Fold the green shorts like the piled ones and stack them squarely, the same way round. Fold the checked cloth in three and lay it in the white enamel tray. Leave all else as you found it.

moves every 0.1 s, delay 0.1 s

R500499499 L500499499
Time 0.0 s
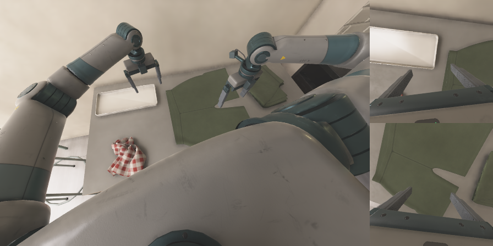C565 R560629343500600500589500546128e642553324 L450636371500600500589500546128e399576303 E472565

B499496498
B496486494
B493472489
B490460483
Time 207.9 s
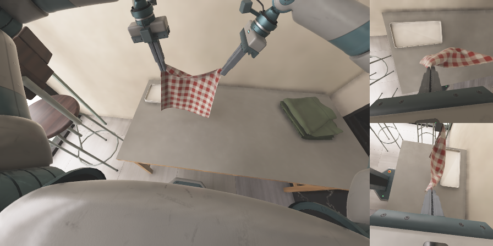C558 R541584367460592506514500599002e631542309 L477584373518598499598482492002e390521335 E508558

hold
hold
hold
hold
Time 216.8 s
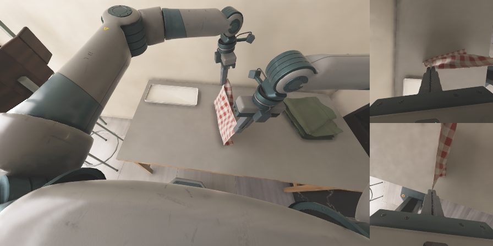C558 R552610310495600500600505503002e641540299 L550610382517598502509500400002e459539351 E508558

R470519497500500495500 L470519498499500504500e482506502
R471520497500500495500 L470520499500500504500
R471521498500500495500 L471520498500500504500
R471521498500500495500 L471521498500500504500
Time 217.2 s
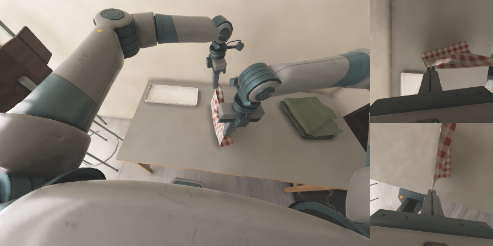C558 R542618309502600500600498503002e625544315 L539618381512599501509500400002e451541352 E508558

R471521498501500495500 L472522498500500504500
R472522497501500495500 L472522499499500504500
R473522498501500495500 L472522499499500504500
R473523498500500495500 L473522499500500504500
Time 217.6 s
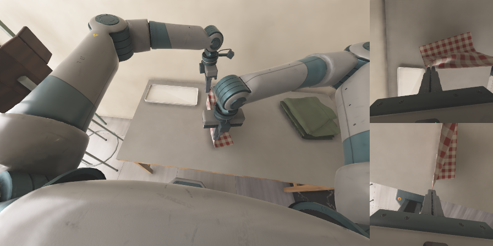C558 R533625309508600500600492503002e610548324 L530625381508600500509500400002e446545352 E508558

R473523498500500495500 L473523498500500504500
R474523497501500495500 L474523498500500504500
R474524497501500495500 L473523498500500504500e489509500
R474524497501499495500 L474524498500500504500
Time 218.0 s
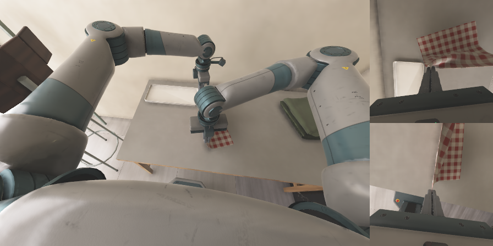C558 R525632308513599500599487503002e599553329 L522632381504600500509500400002e442547352 E508558

R475524498500500495500 L475524498500500504500
R476525498500500496500 L475525498500500504500
R476525499500500496500e465517506 L476525498500501504500
R476526498501500497500e465518504 L477525498500501504500
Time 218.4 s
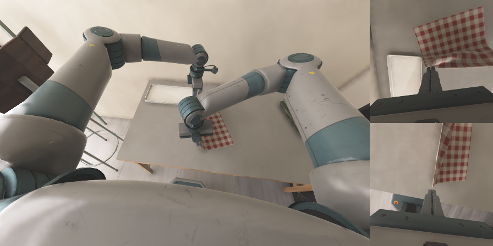C558 R516642308519598500598481503002e582561333 L513642381499600500509500400002e437552352 E508558

R477525498501500497500e466516503 L477526498500500504500
R480523498501500497500e471517501 L480523499500500503500
R483520498e476515500 L483520498500500503500
R488516499500500498500 L488515498
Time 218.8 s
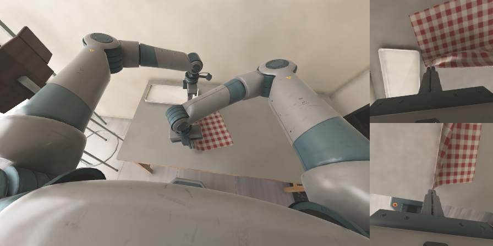C558 R510650308523597501597477503002e574565334 L507650380495600500509500400002e435555352 E508558

R492512499500500498500 L492511498500500502500
R496507499 L496506499
L498502499500500501500
L499500499
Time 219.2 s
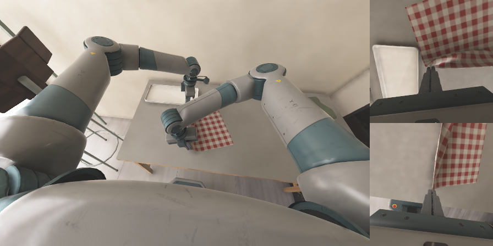C558 R507654308525597501597475503002e568568334 L504653380493600500509500400002e434557352 E508558

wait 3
L501499499
R501499499 L502499499
hold
hold
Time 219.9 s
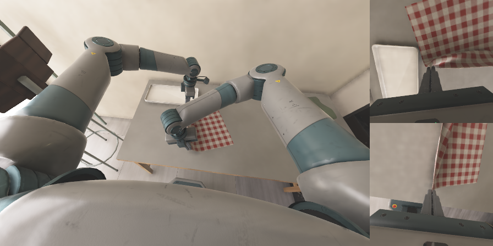C558 R507654308524597501597475503002e568568334 L504653380493600499509500400002e434557352 E508558

hold
hold
R496501498 L496501499
R491503497 L492504498
R485506496500500501500 L485507496
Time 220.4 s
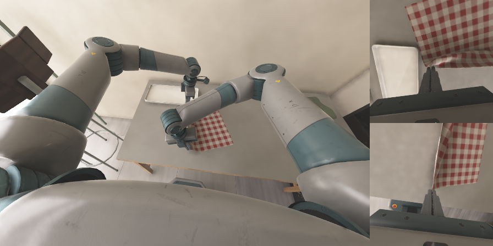C558 R506654308524597501597476503002e568569334 L504654380493600500509500400002e434557352 E508558

R480509495 L481509495500501500500e485502498
R477510495500501502500 L478510495
R476511495 L478510495
R476511496501501502500 L478510496
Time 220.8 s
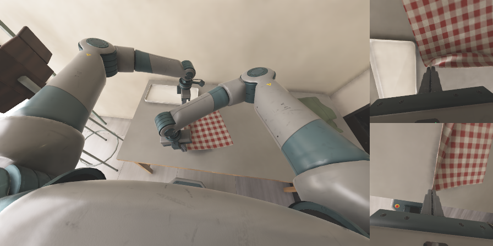C558 R499657306523597500597477503002e561572333 L497657379493600500508500400002e428558351 E508558

R476511496 L479511496500501500500
R477511496500501502500 L479512497
R476511497500501503500 L479512498500501500500
R476511498500501503500 L479511499500502500500
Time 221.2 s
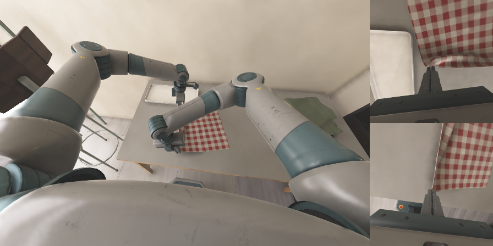C558 R492661305522598500598478502002e556575332 L491661378493600500507500400002e423560350 E508558

R476512499500501503500 L480511499
R476512499500501503500 L481511499500502499500
R477512499501502503500 L481511499
R479510500501502503500 L483510500500502499500
